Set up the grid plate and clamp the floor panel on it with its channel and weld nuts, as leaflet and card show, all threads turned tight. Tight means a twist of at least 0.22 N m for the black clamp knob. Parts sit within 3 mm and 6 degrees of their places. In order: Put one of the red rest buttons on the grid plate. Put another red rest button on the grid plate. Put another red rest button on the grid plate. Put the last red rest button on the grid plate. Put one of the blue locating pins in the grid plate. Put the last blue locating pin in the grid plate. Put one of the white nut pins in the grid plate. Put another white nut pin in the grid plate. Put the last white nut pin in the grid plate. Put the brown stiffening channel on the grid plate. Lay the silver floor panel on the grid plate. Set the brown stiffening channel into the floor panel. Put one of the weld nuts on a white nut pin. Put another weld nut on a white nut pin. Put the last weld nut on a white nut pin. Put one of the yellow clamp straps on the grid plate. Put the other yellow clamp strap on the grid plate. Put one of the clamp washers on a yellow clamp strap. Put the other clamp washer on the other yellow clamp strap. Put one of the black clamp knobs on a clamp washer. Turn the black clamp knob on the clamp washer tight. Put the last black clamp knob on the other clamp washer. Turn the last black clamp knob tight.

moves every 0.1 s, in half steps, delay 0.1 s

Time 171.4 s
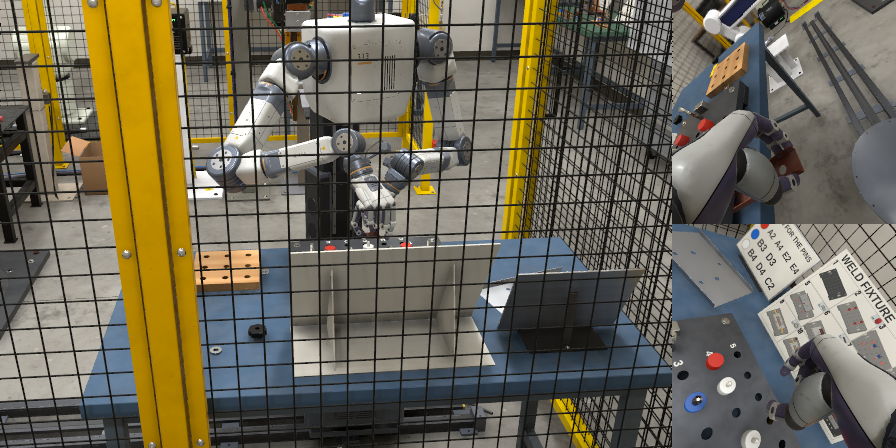C525 R526690652499600500560500420021t516521624i515572626m506543574r490541566l478539560e433664689 L524725727500600500596500530029t515475624i523431625m505431625r490457556l478459551e593690797

L514500455
L514500455
L514498457
L512500461e495500472
L510500467
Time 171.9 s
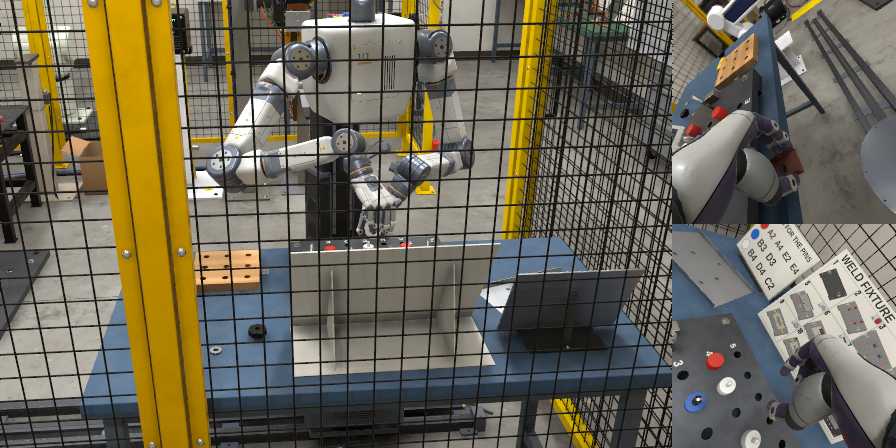C525 R526690652499600500560500420021t516521624i515572626m506543574r490541566l478539560e433664689 L528725716500600500596500530029t514475624i523431625m505431625r490457556l478459551e593690788

L505500482
hold
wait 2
Lt501482495i499510498m501510497
Lt501500500i500501500m500501500
Lt500502500i500498500m500498500
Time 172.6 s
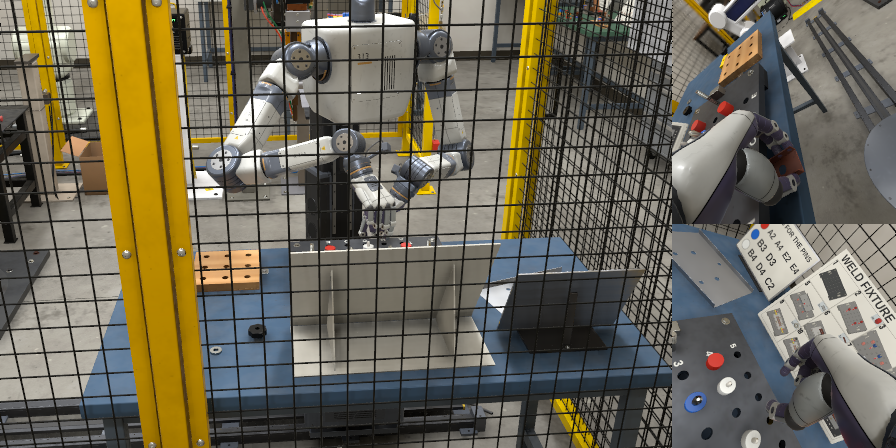C525 R526690652499600500560500420021t516521624i515572626m506543574r490541566l478539560e433664689 L528725713500600500595500530030t515476624i523431626m506431625r490457556l478459551e593690787

Lt500504500i500496500m499496500
Lt500507500i500492500m500492500r500501502l500501501
Lr500502504l501502505
Lt500503500i500498500m501498500r500501503l500501504
Lr500501506l501502504
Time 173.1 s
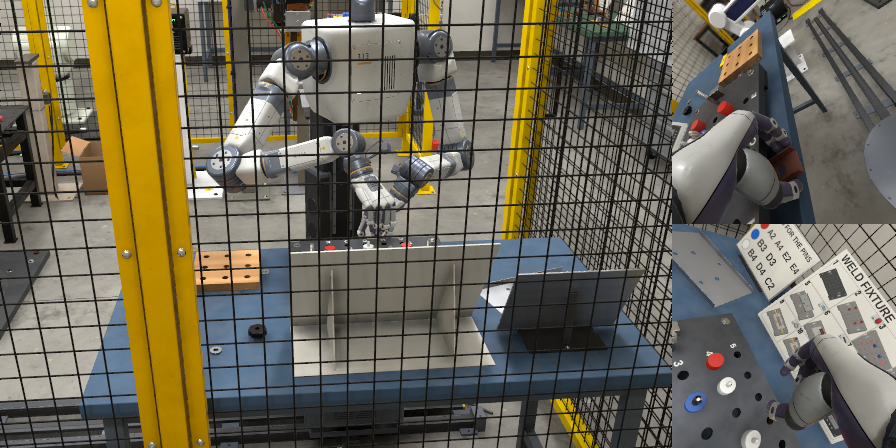C525 R526690652499600500560500420021t516521624i515572626m506543574r490541566l478539560e433664689 L529725713500600500596500530045t514483624i523423626m506423625r490459559l478460554e593690787

L500492500t501498500l501501504
L500478500r500501505l501501504
L500454500r500500502
L500430500r500500502
L500414500
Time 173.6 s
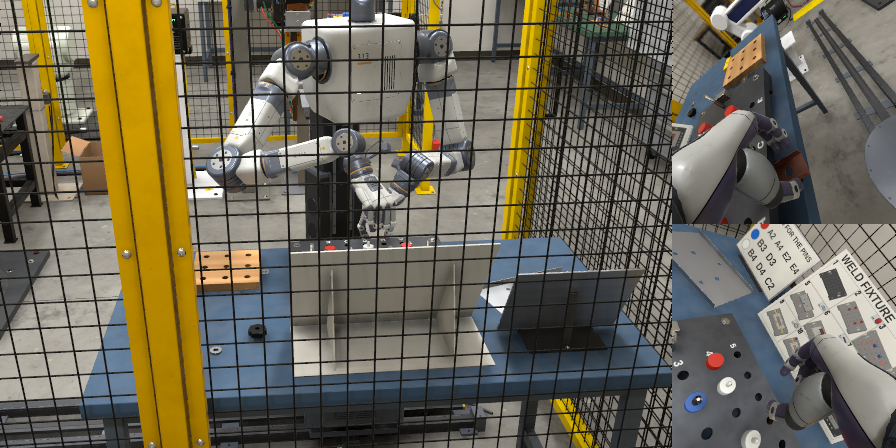C525 R526690652499600500560500420021t516521624i515572626m506543574r490541566l478539560e433664689 L529717714500600500596500530042t515482624i523425626m506424625r490459565l479461559e594689784

L500406498l500500501e514488455
L500420500e524484451
L500442500e518486461
L500470500
hold
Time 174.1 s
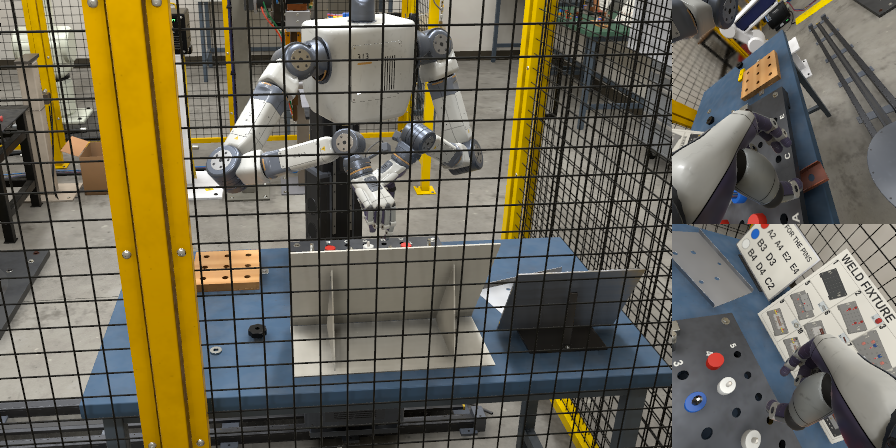C525 R526690652499600500560500420021t516521624i515572626m506543574r490541566l478539560e433664689 L529699713500600500596500530042t515482624i523425626m506424625r490459566l478461560e597687775

hold
L500500500
hold
B501503497
B506514488
B513528475
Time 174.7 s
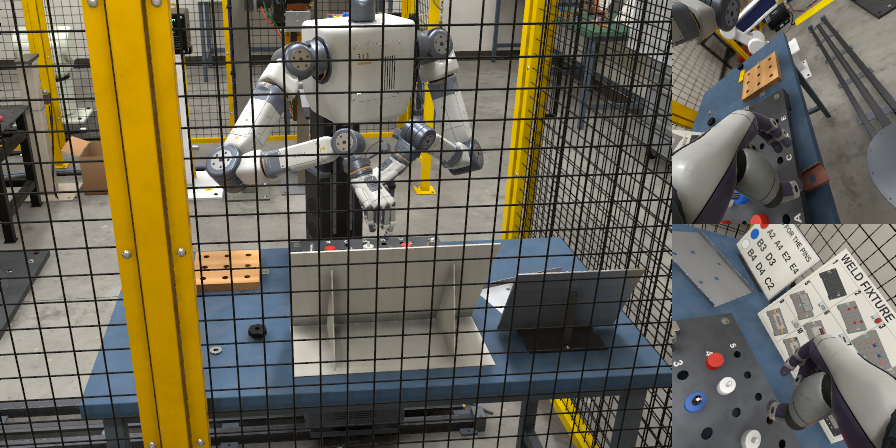C525 R526690652499600500560500420021t516521624i515572626m506543574r490541566l478539560e433664690 L529699713500600500596500529042t515482624i523425626m506424625r490459566l478461560e597687775

B519542464
B521551457
B520555454
B518552455
B514544462
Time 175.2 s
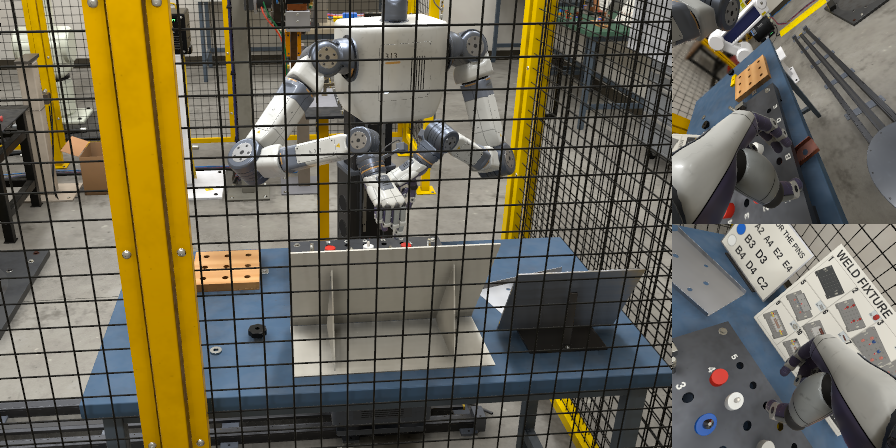C525 R533690654499600500548500412021t516521624i515572626m506543574r490541566l478539560e445664702 L545699714500600500599500516042t515482624i523425626m506424625r490459566l478461560e618687766

B508532473
B504517486
hold
hold
hold
